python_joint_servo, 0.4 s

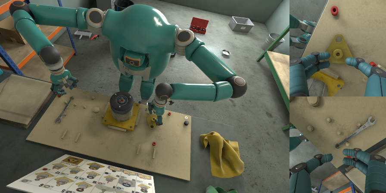R joints 78 91 -58 129 -86 83 -88, 380 -295 98, 0 0 -100, 83 -56 0, 22, tips 0 -20 129, 12 19 131, -12 19 131. L joints 87 71 -70 129 -95 84 110, 379 186 58, 0 0 -100, 85 53 0, 34, tips 0 26 130, 12 -25 130, -12 -25 130. Torso joints 430. Base. Camera 774 139 766, -59 -4 -81, -23 97 12
right.servo_j([1.358, 1.596, -1.008, 2.255, -1.508, 1.446, -1.534])
right.gripper.move(0.022)
right.move_thumb(0.000, -0.020, 0.129)
right.move_index(0.012, 0.019, 0.131)
right.move_middle(-0.012, 0.019, 0.131)
left.servo_j([1.521, 1.238, -1.219, 2.257, -1.662, 1.463, 1.925])
left.gripper.move(0.034)
left.move_thumb(0.000, 0.026, 0.130)
left.move_index(0.012, -0.025, 0.130)
left.move_middle(-0.012, -0.025, 0.130)
torso.move(0.430)
base.move(0.000, 0.000, 0.000)

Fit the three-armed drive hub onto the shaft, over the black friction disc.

right.servo_j([1.238, 1.708, -1.033, 2.205, -1.537, 1.319, -1.702])
left.move_index(0.012, -0.024, 0.130)
